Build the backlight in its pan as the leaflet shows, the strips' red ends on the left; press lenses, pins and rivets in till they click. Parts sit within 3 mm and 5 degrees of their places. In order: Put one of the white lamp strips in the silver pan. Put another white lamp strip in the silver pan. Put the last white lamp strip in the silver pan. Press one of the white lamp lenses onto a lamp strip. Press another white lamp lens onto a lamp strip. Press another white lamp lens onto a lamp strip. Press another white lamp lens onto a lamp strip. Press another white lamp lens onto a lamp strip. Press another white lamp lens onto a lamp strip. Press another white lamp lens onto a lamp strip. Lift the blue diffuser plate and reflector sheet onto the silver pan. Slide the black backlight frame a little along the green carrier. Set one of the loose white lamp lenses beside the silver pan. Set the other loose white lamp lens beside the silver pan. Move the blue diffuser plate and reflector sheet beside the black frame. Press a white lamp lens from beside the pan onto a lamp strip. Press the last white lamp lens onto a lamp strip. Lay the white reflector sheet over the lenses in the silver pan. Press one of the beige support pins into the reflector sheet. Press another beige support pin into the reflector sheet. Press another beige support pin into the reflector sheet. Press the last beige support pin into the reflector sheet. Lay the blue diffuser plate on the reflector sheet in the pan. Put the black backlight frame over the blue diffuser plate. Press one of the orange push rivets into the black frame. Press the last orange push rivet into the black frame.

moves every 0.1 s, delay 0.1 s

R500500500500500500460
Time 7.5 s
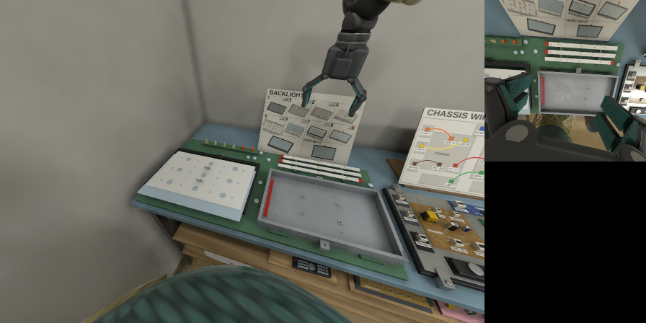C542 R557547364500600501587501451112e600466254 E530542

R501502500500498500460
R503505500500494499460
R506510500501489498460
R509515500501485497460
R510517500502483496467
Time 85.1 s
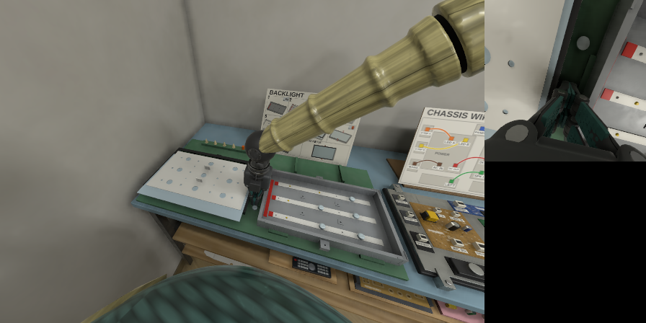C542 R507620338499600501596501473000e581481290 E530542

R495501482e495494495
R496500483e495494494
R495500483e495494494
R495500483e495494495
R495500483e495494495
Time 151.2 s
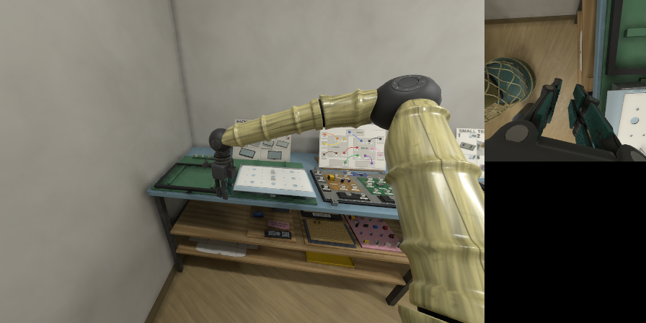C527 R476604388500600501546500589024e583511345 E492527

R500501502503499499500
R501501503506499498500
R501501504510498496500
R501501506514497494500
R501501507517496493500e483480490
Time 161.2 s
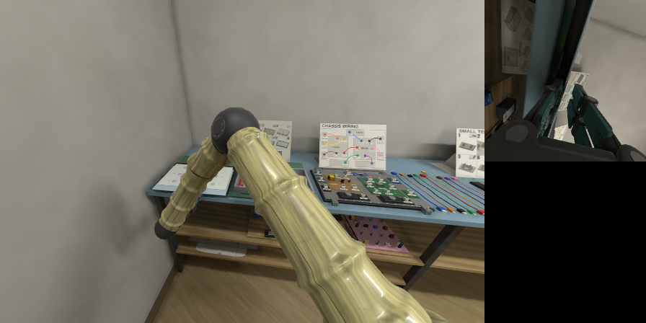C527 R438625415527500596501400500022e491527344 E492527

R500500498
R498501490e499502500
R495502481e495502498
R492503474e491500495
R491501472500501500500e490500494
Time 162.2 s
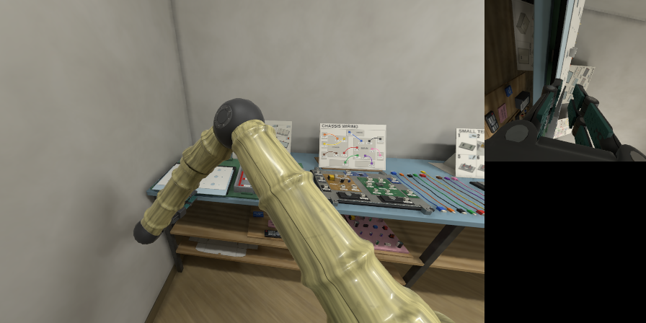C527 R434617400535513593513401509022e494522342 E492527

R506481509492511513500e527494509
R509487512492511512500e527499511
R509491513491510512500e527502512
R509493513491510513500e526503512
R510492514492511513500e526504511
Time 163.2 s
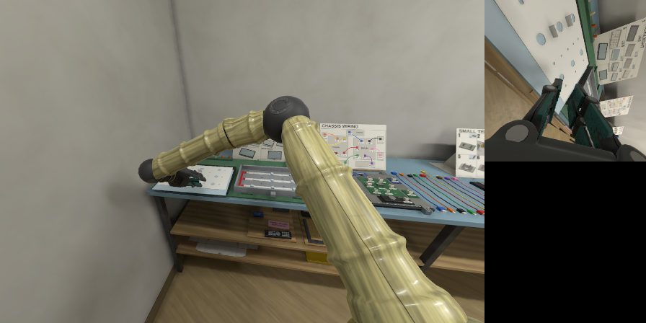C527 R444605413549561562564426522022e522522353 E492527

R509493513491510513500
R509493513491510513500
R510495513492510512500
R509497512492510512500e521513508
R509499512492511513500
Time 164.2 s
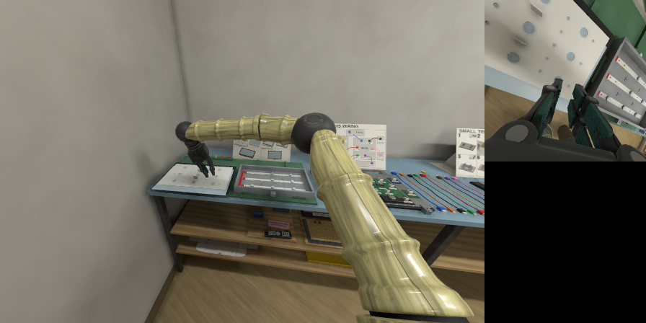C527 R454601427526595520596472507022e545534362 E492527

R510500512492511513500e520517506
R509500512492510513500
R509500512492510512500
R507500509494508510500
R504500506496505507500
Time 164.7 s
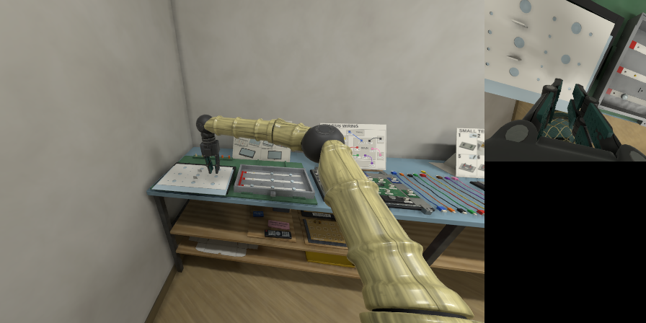C527 R460601433505600502599495490022e555542365 E492527

R502500502498502503500
R500500501499501501500
R500499500
hold
hold
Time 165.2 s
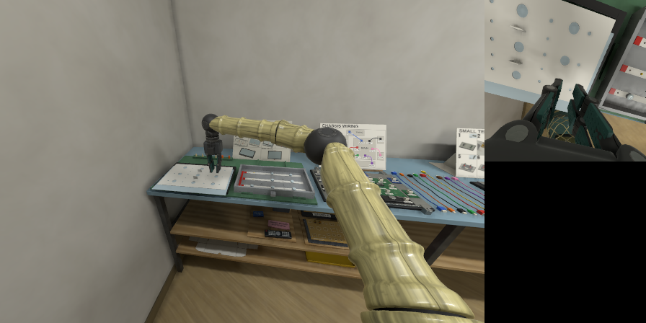C527 R460602435500600498599500487022e558545365 E492527

hold
B502500500
B509500500
B519500501
B529500503
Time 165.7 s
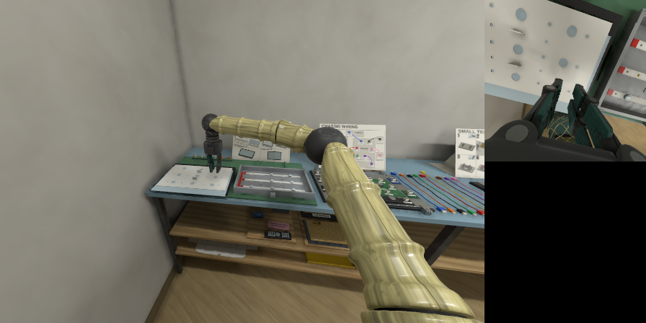C527 R460601435500600499599500487022e558545365 E492527

B538500504
B545500505
B552501505
B557501504
B561500501
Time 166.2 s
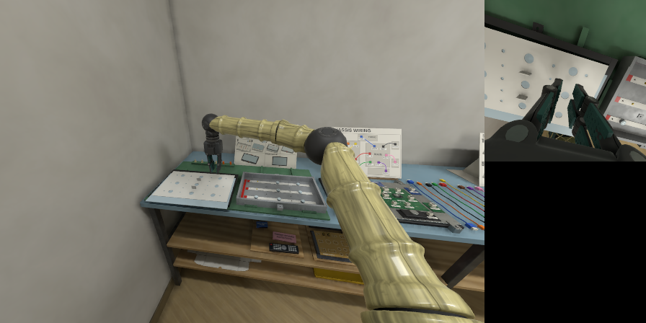C527 R460601435500600499599500487022e559545362 E492527

B563500500
B563501502
B560501503
B557500500
B552500499
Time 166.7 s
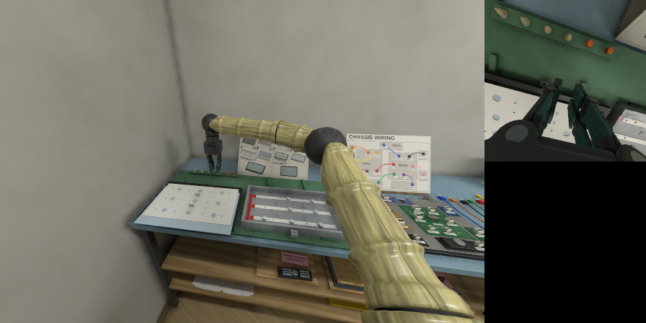C527 R461602434500600498599500487022e559545362 E492527

B545500501
B538500501
B529500501
B519500501
B509500500
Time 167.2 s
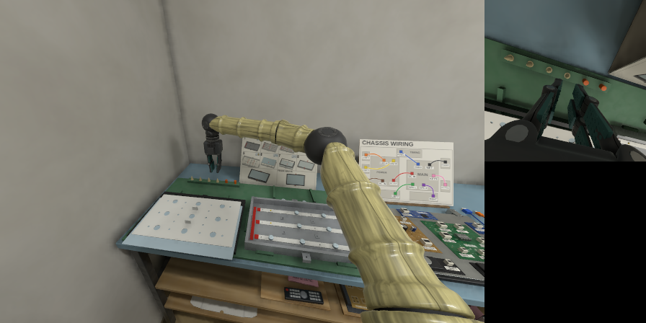C527 R461602434500600498599500487022e558544364 E492527

hold
hold
hold
hold
hold
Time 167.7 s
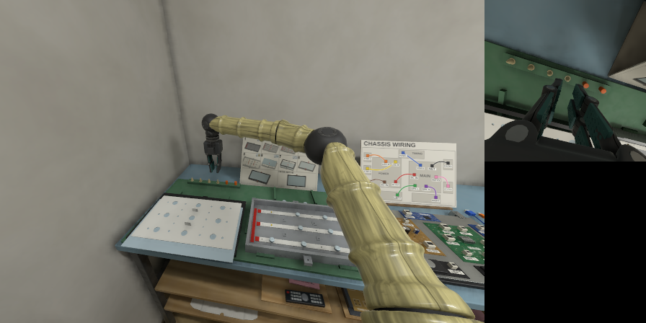C527 R460602435500600498599500487022e558544365 E492527

hold
hold
hold
R509501496
R520503491
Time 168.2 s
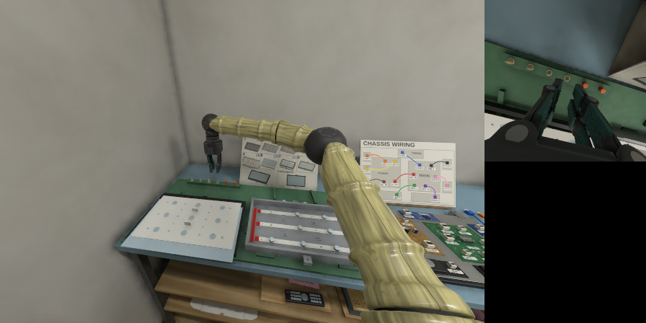C527 R461602434500600499599500487022e558545365 E492527

R534504487e539499495
R543506483e549500492
R548507481e554501489
R550507480e553502487
R549507480e551502485
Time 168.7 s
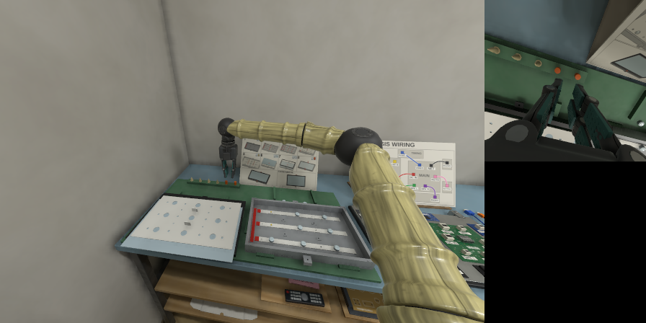C527 R482605426500600499599500487022e580544362 E492527

R549507480500501500500e550503483
R549507480e549504481
R550508480e547505479
R549508481e545506478
R549507481e544506476
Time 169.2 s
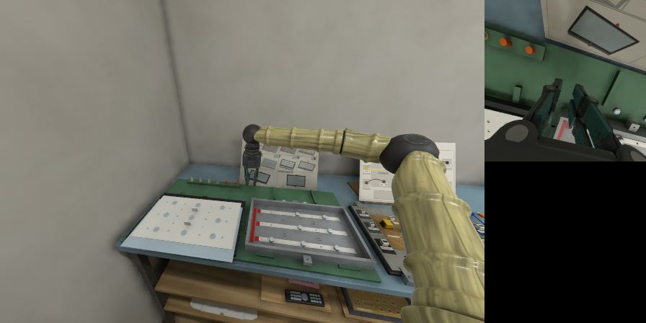C527 R509609415499600500599501486022e608545352 E492527

R549506480e543507474
R549507480e541508473
R549507481e541510471
R546506481e537509471
R536505485e529509476
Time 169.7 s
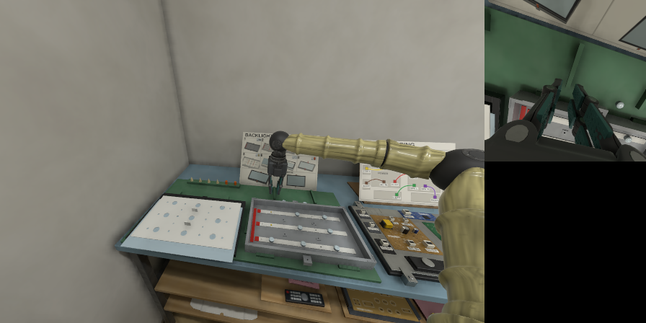C527 R536613405499600500599501486022e632550337 E492527

R524504490
R511502495
R503500499500501499500
hold
hold
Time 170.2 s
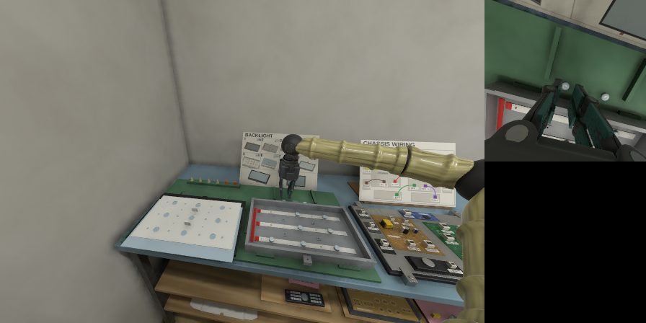C527 R546614401500600500599500485022e641553329 E492527

hold
hold
hold
R499499500
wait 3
R500506500
R500513500500499500500
R500519500
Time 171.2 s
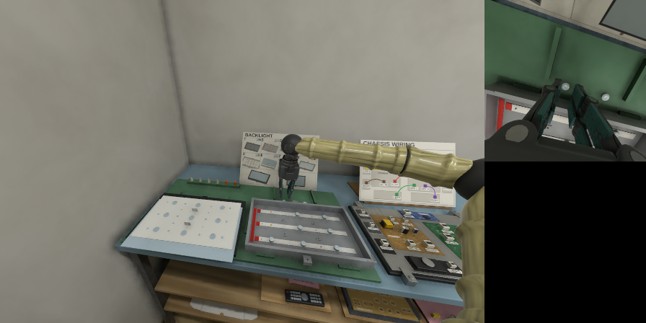C527 R546615402500600500599500485022e641553329 E492527

R500522500
R500519499500500501500e502510501
R499512499e501508501
R500505499e501504500
hold
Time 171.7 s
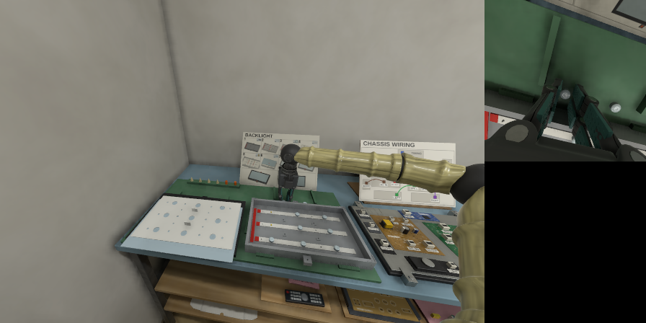C527 R546625401499600500599501486022e641556330 E492527

hold
R500500500500500500486
hold
hold
hold
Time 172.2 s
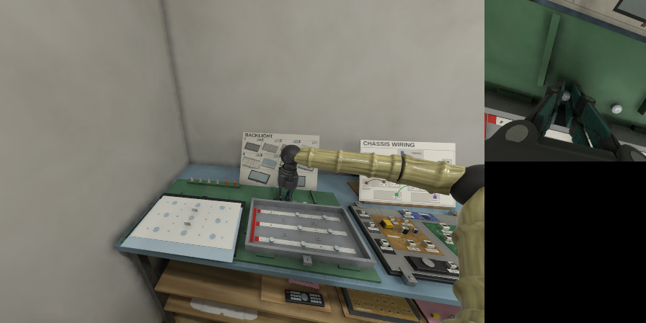C527 R546626401499600500599501486014e642557330 E492527

hold
hold
R499489500500500499500
R498476499
R496463495e499487497
R493458489e499486496
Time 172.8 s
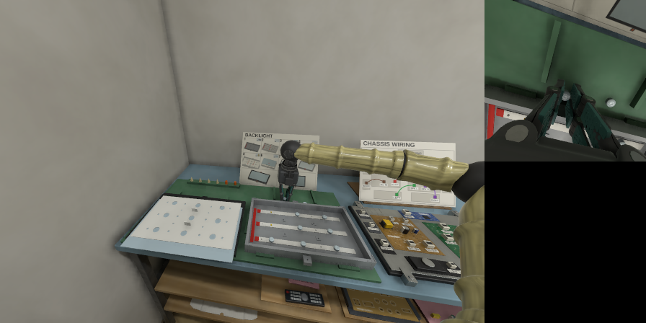C527 R545619401500600500599500486014e641555330 E492527

R485473474e500489496
R476493459e500494498
R472502452e500496499
R471504451e498496501
R472505451e495495503
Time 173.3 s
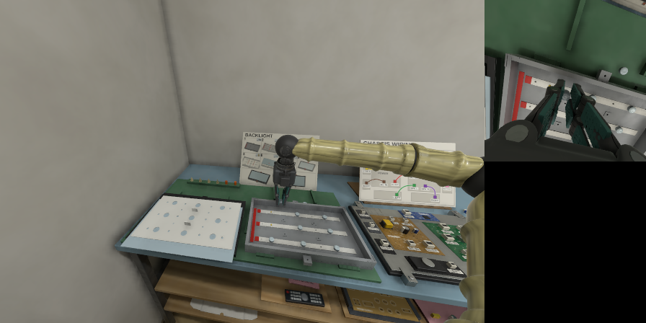C527 R535610383500600501599500486014e641549328 E492527

R473507454e494496505
R481517468e495502506
R490527483e497508506
R497524493e499509504
R499513498e500506502
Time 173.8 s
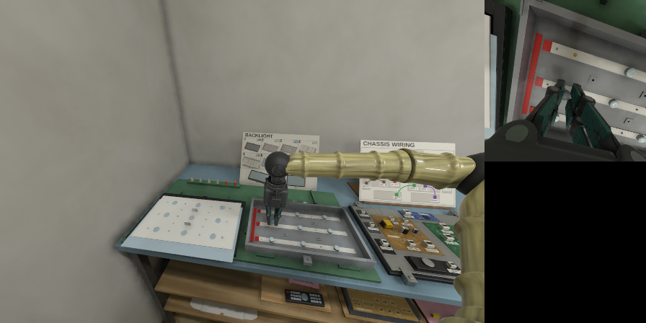C527 R525619365500600500599500486014e639549330 E492527

R499504499
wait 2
R500500500
hold
R499501500
R499503501
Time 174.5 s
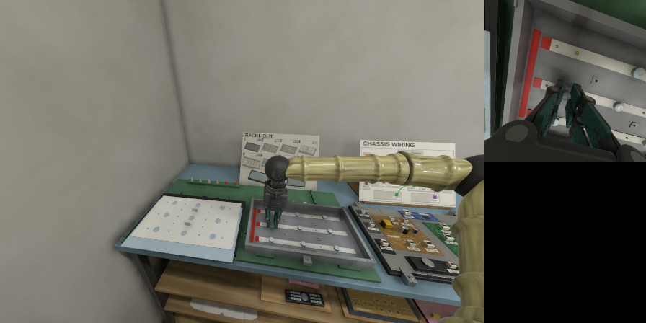C527 R525621365500600500599500486014e639551331 E492527

R499504501
R499503500
R499503499501500501500
R500505499
R500506499500500500500
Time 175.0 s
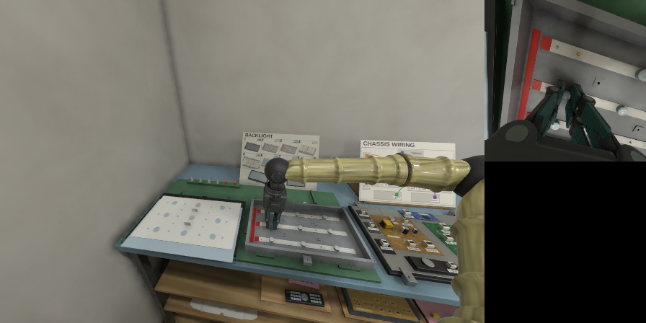C527 R524623366499600501599501486014e639551331 E492527

R500509499
hold
R500508499
hold
hold
R500504499
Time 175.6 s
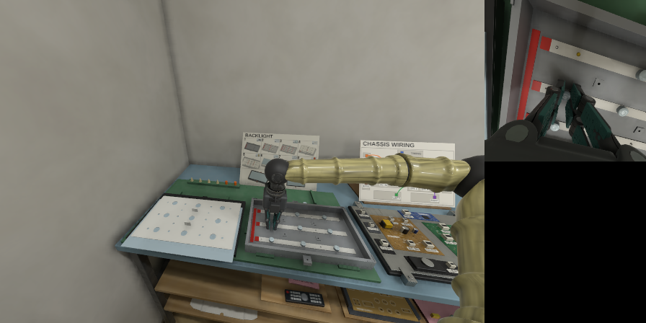C527 R525623366499600501599501486014e639552331 E492527

R500501499499500500510
R500500499499500500509
hold
hold
R499497500
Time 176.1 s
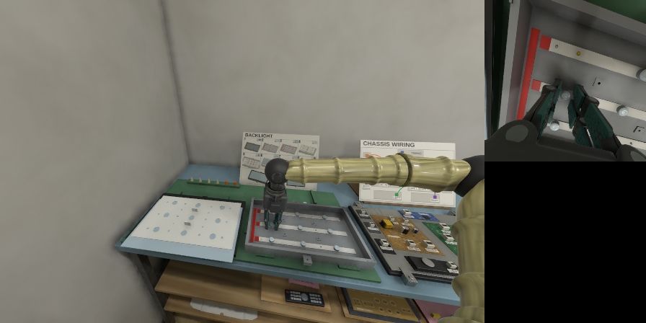C527 R525623365499600500599501486023e639551331 E492527

R500489500
R502480502e502495496
R510475508e506497492
R521475516e512497486
R533484524e517502482
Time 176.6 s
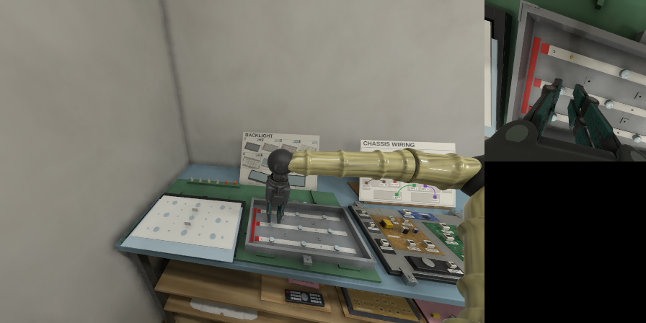C527 R528614368499600500599501486023e640549329 E492527

R540495529e519510482
R543500532e518512483
R543501532e516510484
R543500531e513509486
R542501531e511508488
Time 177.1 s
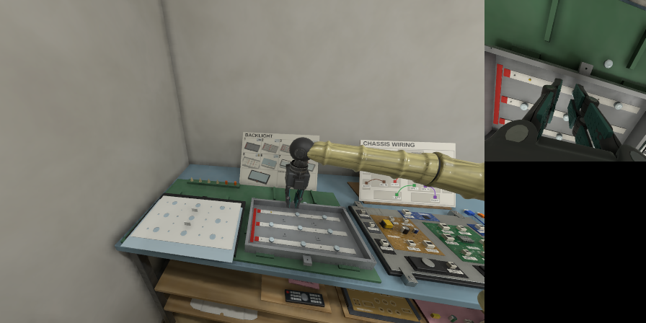C527 R550612384499600500599501486023e650554319 E492527

R542504531e509508490
R538508528e507509493
R526514519
R511518509
R502512502
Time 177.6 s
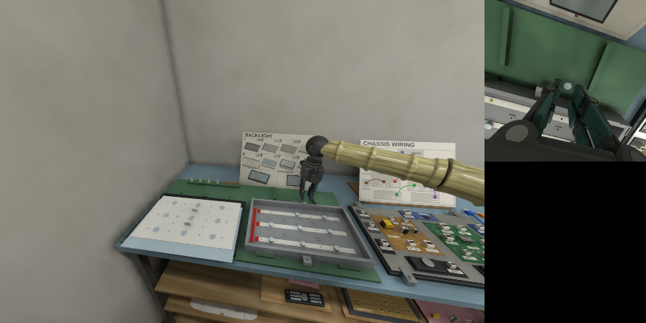C527 R569616398499600499599501486023e655558314 E492527

R500504500
hold
R499500500500500499500
hold
R499501500
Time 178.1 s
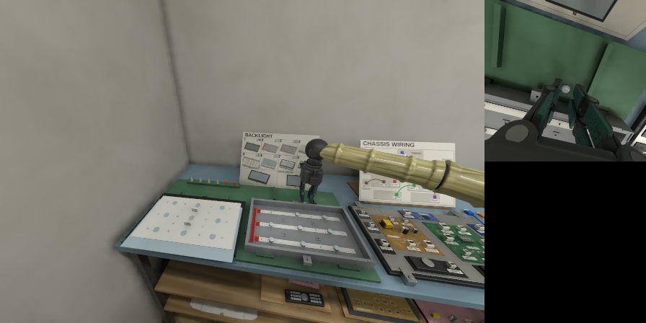C527 R569618398500600500599500486023e655559314 E492527

R500508499
R501515499
R500517500
R500514500
R499508500
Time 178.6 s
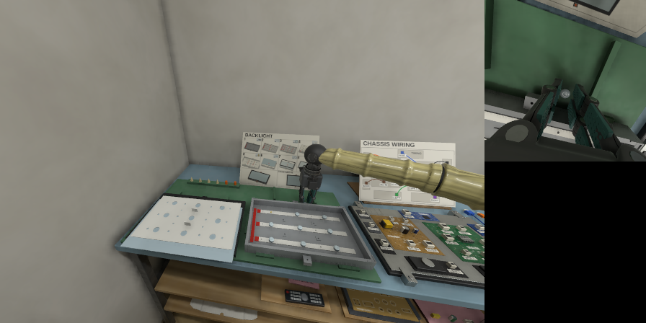C527 R570625398500600500599500486023e655560315 E492527

hold
hold
R500500499500500500485
hold
hold
hold
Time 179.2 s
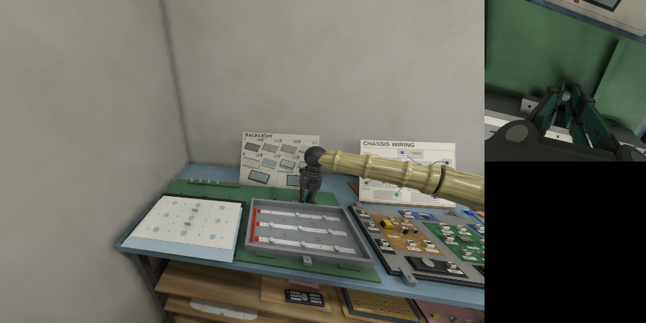C527 R570626398500600500599500486014e655561315 E492527

hold
hold
R499490500
R499479499501500500500e500498499
R498466499
R494460497
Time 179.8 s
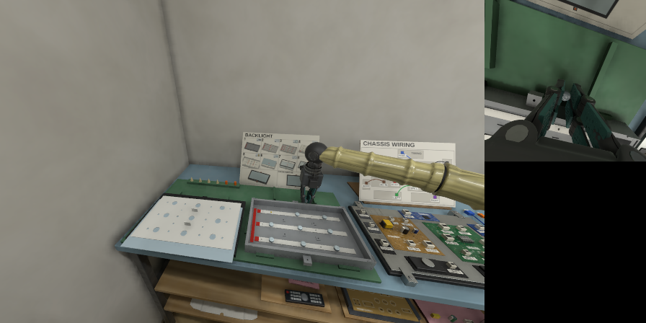C527 R570620398500600501599500486013e655560314 E492527

R478470492
R461487486e486488515
R453499484e482493521
R452502483e481492521
R452503482e480491521
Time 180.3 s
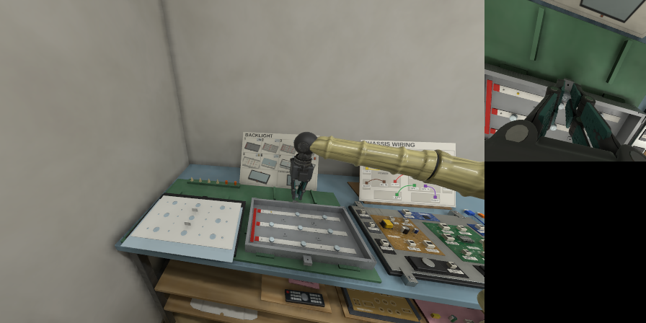C527 R553610392501600501599500486013e650554319 E492527

R452504482e478492522
R452506483e476492523
R457509485e477495522
R472517491
R488524496
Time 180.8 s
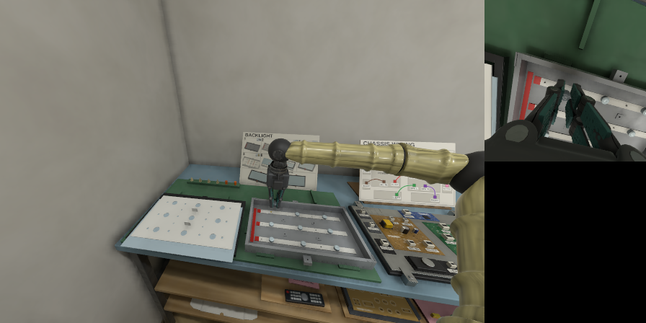C527 R528614383501600501599500486013e638549332 E492527

R498520499
R500511500
hold
hold
R500500500
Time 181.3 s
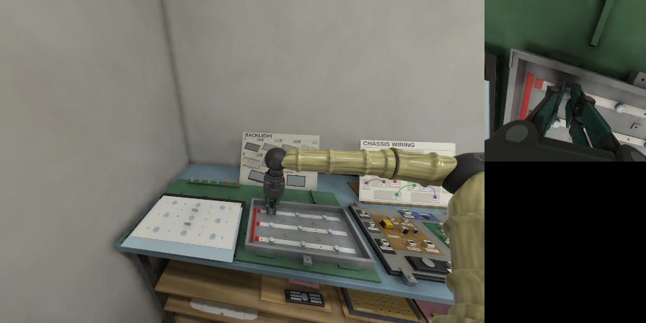C527 R527621383500600501599500486013e636551334 E492527

hold
hold
hold
R500501499
R501502499
R500502500
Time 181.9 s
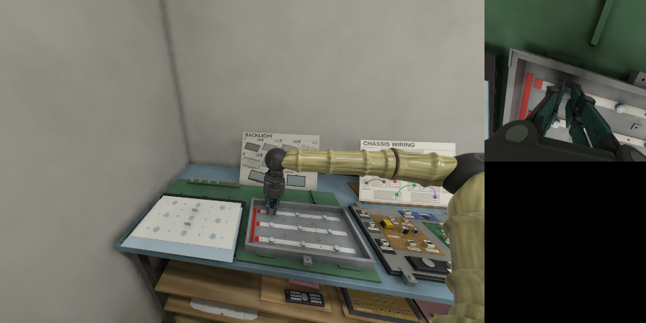C527 R527621383500600501599500486013e636551334 E492527

R500502500
R500504500500499500500
R500505499
R499506499
R499507500e502507501
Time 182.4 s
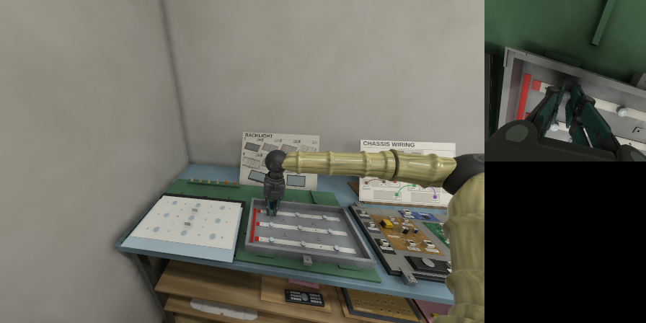C527 R527623383500600501599500487013e636552334 E492527

R499508500e502507501
hold
hold
R500503499
R500500499499500500510
R500499499499500500509
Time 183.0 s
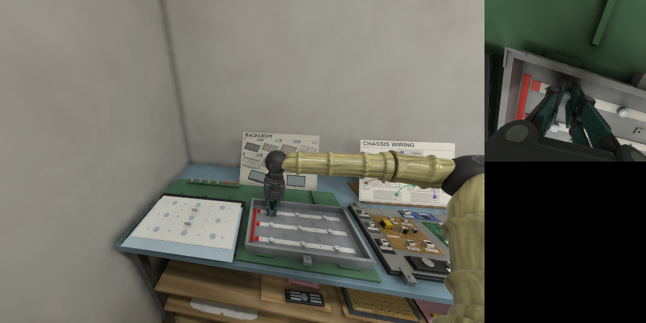C527 R527623383500600501599500487013e636553334 E492527

hold
hold
R499498500500500500540
R499489500500500500540
R498479500500500500540
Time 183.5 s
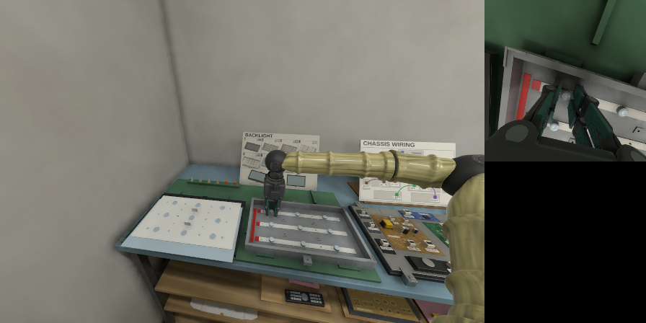C527 R527623383500600500599500487025e636552334 E492527

R491473498501496500540e494491502
R482473497501490500524
R473483496500485499500
R467493494500483499500
R464499493500482499500e474497520
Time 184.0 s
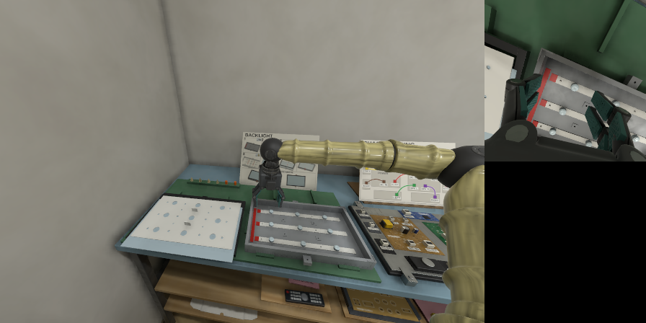C527 R520611382500600501600500500086e631547336 E492527

R465499494500481500500
R466499494500481500500
R466498494500481500500e472496517
R465498494501481500500e472499517
R465499494501482500500e471498516
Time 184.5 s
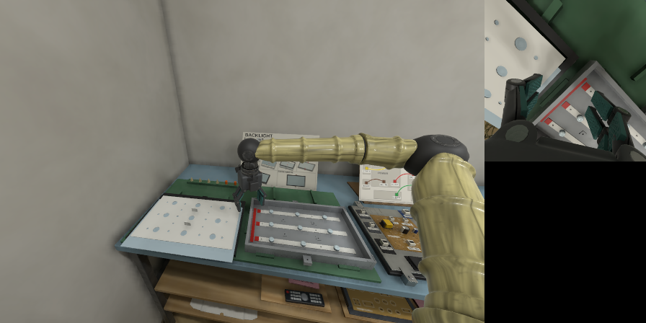C527 R501610378501600501593499536086e616544347 E492527

R465500494500482500500e470497515
R465499494500481500500e470497514
R465499494501481500500e469499514
R466499494501482500500e469500513
R465499493500481499500e467500513
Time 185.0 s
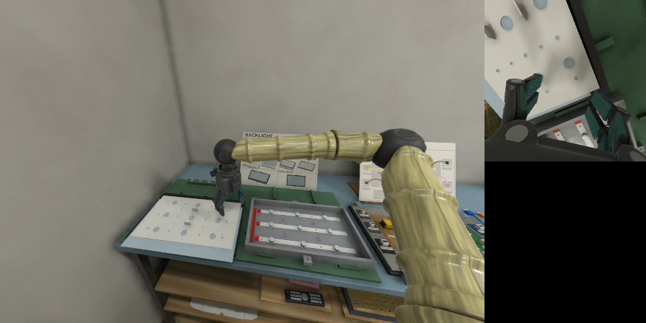C527 R482610375501600503575498566086e599543355 E492527

R465499493500481500500e467501512
R465499494501482500500e469500510
R466499494501482500500e468500509
R465498494500481500500e468502509
R465498494500481500500e468501508
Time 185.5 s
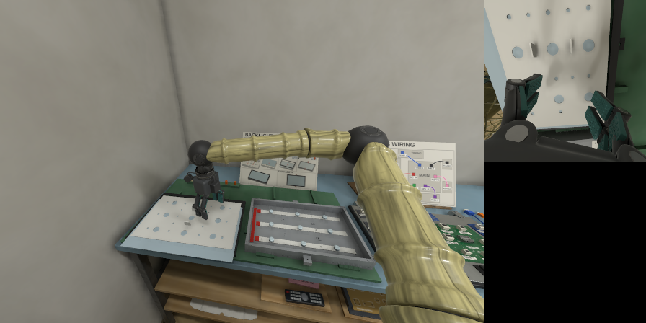C527 R462609371501600504547496588086e581542361 E492527

R466500494501482500500e468502507
R469503494501483500500e470504506
R478510496500488500500e479507505
R489516498500494500500e489509504
R496512499
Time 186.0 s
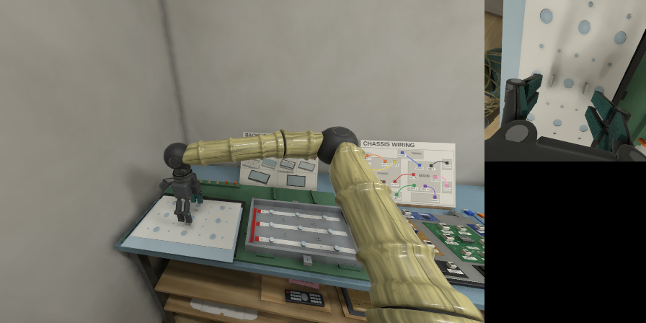C527 R446611368501600504517496599086e565545365 E492527

R499504500501499501500
hold
R500500500500500500500
hold
R499504504
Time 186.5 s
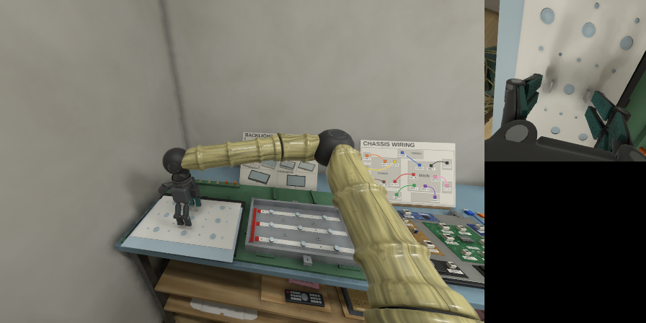C527 R444614368501600505514495599086e563546365 E492527

R500508507499499500500
R500512506
R500512502
R499507499
R500502499
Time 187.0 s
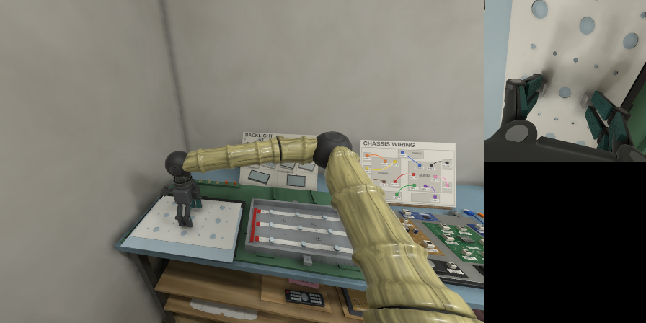C527 R444619371501600504514496599086e563548366 E492527

R500500500
R500500500500500500477e501504501
hold
R500500500
hold
